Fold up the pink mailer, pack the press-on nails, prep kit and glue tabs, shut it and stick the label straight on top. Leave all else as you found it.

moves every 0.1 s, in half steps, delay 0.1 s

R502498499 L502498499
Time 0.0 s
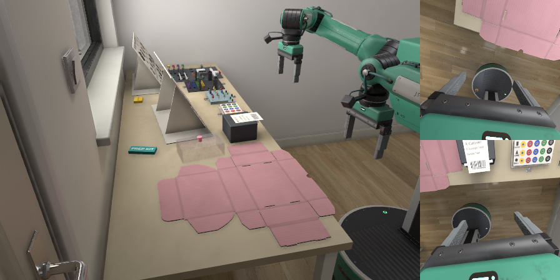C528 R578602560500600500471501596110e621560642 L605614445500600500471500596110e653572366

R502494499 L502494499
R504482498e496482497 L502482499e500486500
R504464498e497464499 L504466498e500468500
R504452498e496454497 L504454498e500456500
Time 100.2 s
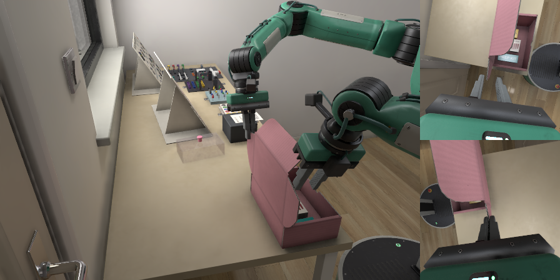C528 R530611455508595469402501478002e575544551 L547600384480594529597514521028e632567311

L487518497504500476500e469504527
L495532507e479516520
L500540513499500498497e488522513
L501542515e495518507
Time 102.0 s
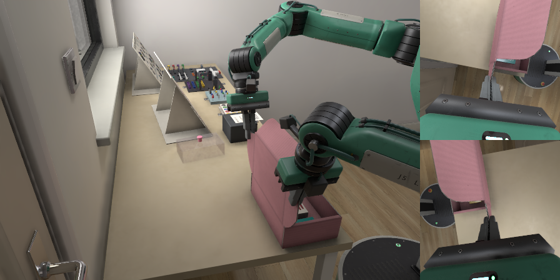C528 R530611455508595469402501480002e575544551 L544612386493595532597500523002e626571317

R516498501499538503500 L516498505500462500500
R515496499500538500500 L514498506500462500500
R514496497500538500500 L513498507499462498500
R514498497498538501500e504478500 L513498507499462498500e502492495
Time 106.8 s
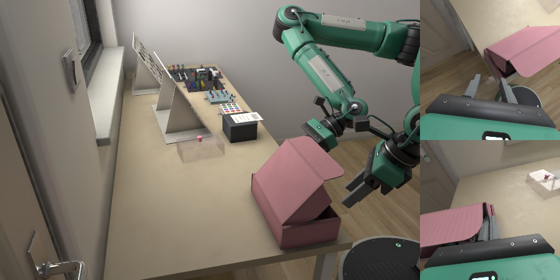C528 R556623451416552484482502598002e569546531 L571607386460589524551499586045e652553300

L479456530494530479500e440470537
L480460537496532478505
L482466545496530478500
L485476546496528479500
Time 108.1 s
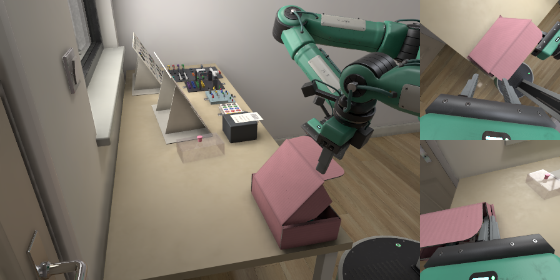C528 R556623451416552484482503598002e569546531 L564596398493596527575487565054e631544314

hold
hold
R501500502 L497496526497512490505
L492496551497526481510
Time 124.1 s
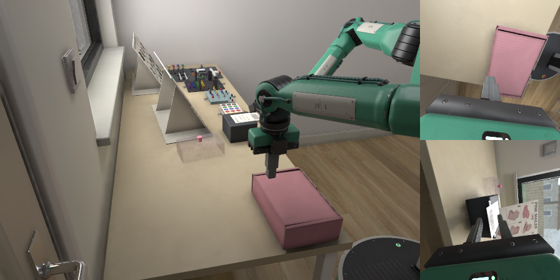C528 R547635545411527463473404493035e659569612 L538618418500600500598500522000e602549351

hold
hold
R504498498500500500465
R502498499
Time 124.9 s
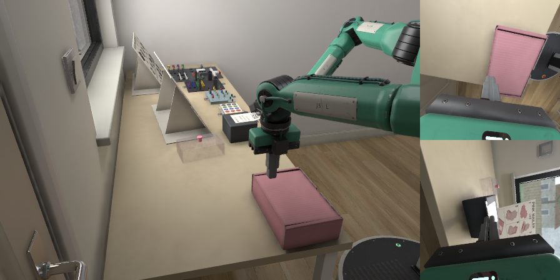C528 R547634545410525463475403495000e658569612 L538618418500600500598500522000e602549351

R505422488e529474504
R513418454502500499500e504472503
R517444418499500503500e462482499
R514474399500500504500
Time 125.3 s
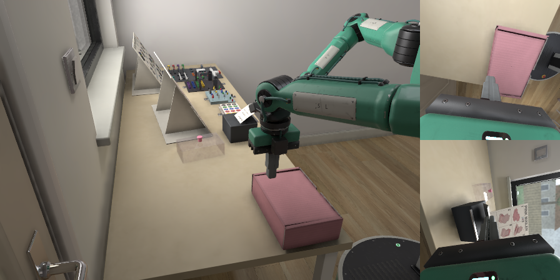C528 R549621538411527463473404494000e662565613 L538618418500600500598500522000e602549351

R514490393500500504500
R518496388
R520496387500500504500
R521496389498500505500
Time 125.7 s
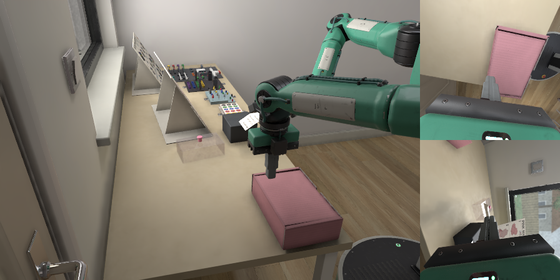C528 R552619515410525463475403494000e643564610 L538618419500600500598500522000e602549351

R520496387
R518498388499500503500
R518498388500500504500
R520496387
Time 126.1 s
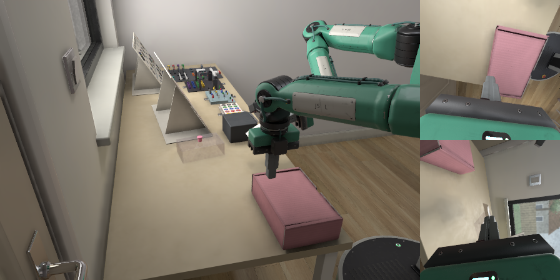C528 R556619491410522463478403495000e615569599 L538618418500600500598500522000e602549351

R521496389497500504500e387540393
R521496389497502504500e396544380
R520496387500502504500e409548376
R518496388500500504500e426544374
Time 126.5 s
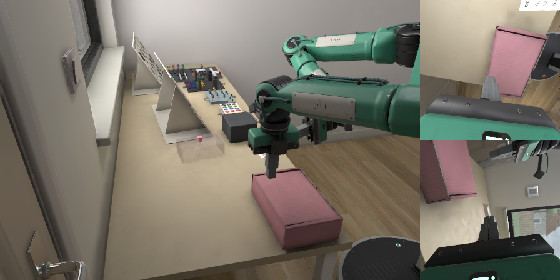C528 R560619467409520464480402496000e589579575 L538618418500600500598500522000e602549351

R521498389e439540374
R521498389499500503500e452538372
R519502394499500503500e465536377
R517524413e482538402 L506504504
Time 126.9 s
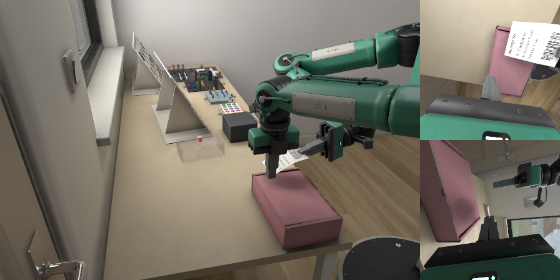C528 R564619442408518464483402496000e576588547 L538618418500600500598500522000e602548351

R512546438e497542432 L510510511
R507550470e505534464 L521526530
R505544493e506522490 L530544543
R503536501 L526558538
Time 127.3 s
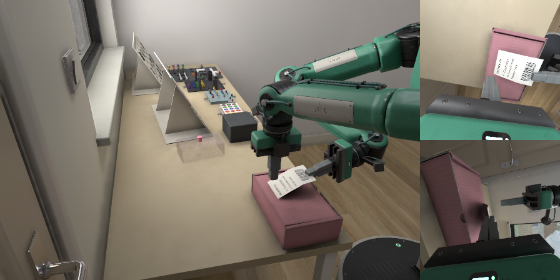C528 R566628431408517464483402496000e574596531 L541622423500600500598500522000e601550352

R501530502 L516558523
R500516500 L508538507
hold
L504498500
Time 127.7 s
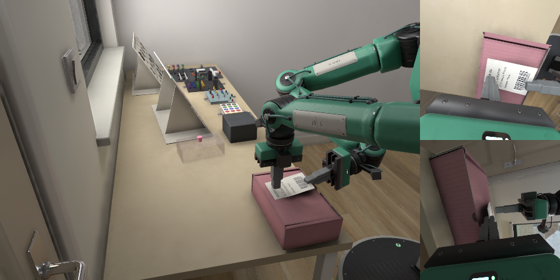C528 R566633431408517464483402496000e575600530 L543633427500600500598500522000e599556355

hold
R503500501
hold
L501504502
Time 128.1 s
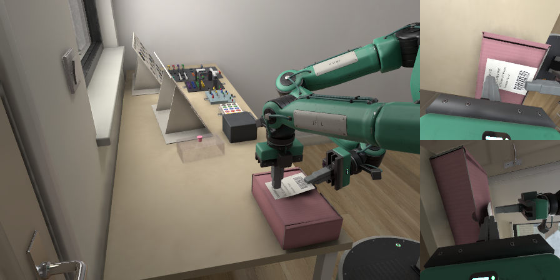C528 R566633431408517464483402496000e575600531 L544632427500600500598500522000e599556355

L499516507
L499524507
L502524504e497510508
R502498499500500500510 L503516501
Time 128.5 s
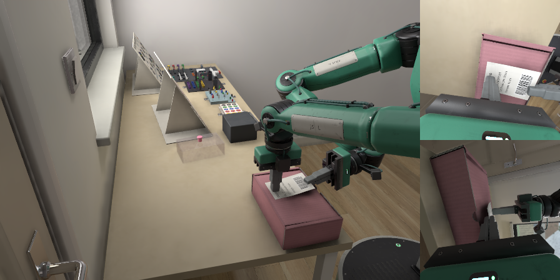C528 R566634431408517464483402496000e575600531 L543636428500600500598500522000e599558356

hold
hold
hold
R517498503
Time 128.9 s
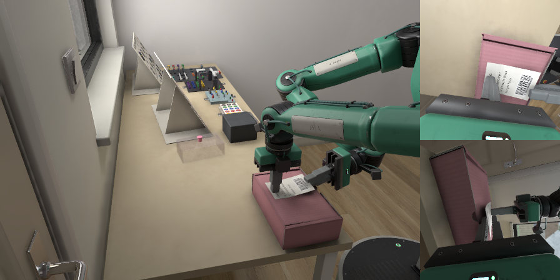C528 R566634431408517464483402496010e575600531 L543637428500600500598500521000e599558357

R542498508
R553498512e505516488
R547498510e503512487
R531498505
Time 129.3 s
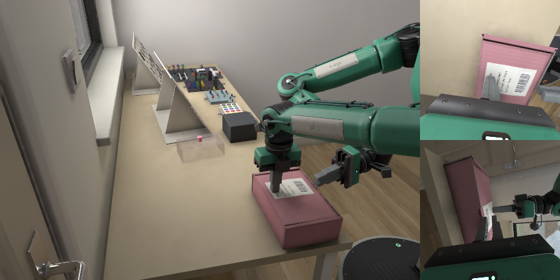C528 R574633433408518464483402496010e576602529 L543637428500600500598500521000e599558357

R514498502
R497500499501500502526 L508510498
R483500497 L516510501
R480498496500500500540 L527510505
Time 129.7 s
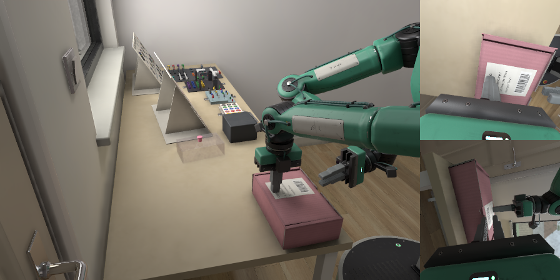C528 R576634433408517464483402496025e576604528 L544637428500600500598500522000e599558357

R490498498500500500520 L536510505
L541510506
L545510509
L545510509
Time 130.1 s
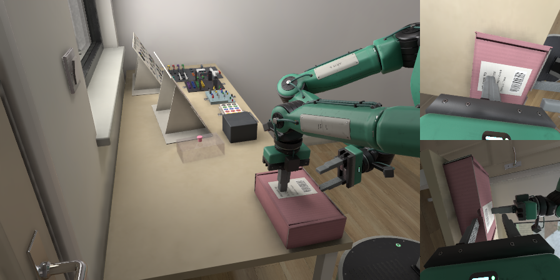C528 R575633433409518464483402496055e576603529 L549637430498600500598502522000e600557354

L545510509e501500497
L545510509
L545510509
L545510509
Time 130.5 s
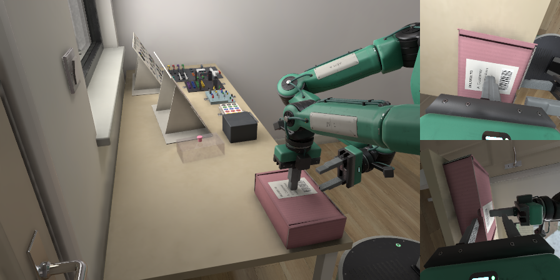C528 R575634433409518464482402495055e576603529 L557637431498600500598502522000e600556353

L547510508
L537510506
L524510504
hold
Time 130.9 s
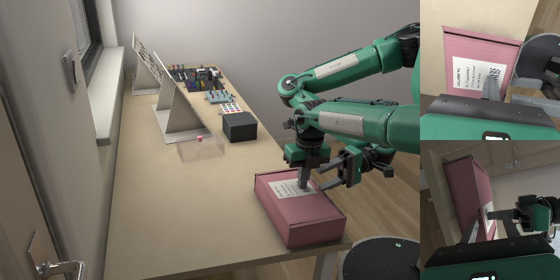C528 R575633433409518464482402495055e576603529 L563637433498600500598502522000e601555351

hold
hold
R495464521500500496500 L509464491
R490432543502500486500e491448554 L507422474e513456473
R481426556504500476500e492426578 L502410445e527448451
